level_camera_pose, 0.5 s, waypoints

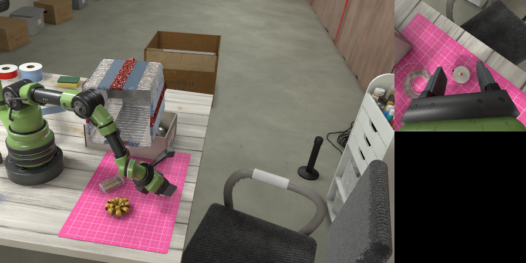R -43 751 852, 54 70 47, 66 0 -75, 62. Camera 791, 4 54 84, 100 -8 0
R489688463554570547566500425062

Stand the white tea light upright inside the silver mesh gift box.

R490691464554570547565500424062
